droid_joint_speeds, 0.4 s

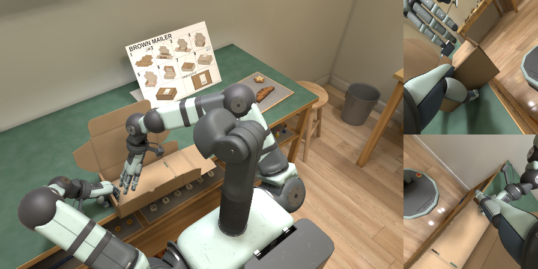R joints 147 -4 52 91 26 -56 -60, 396 47 933, -10 -44 -89, 7 89 -45, 19, tips 47 87 62, 22 121 81, 3 118 96, -15 122 82. L joints 135 26 3 99 -35 -46 -80, 456 162 814, -9 -16 -98, 0 99 -16, 11, tips 11 -29 104, 13 -52 105, 3 -53 105, -10 -57 102. Torso joints 564. Base. Camera -223 311 1753, 57 -44 -70, -61 -80 1

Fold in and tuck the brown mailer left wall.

[0.35, 0.70, -0.37, 0.68, -0.02, 0.26, -0.29, 0.70, 0.000, 0.000, 0.000, 0.000, 0.000, 0.000, 0.003, 0.023, -0.024, 0.000, 0.000, 0.000, 0.41, 0.10, -0.13, 0.26, -0.06, 0.04, -0.10, 0.58, 0.002, 0.038, 0.002, 0.006, -0.029, 0.000, 0.002, -0.027, 0.000, 0.001, -0.034, 0.000, 0.002, 0.000, 0.000, 0.000]
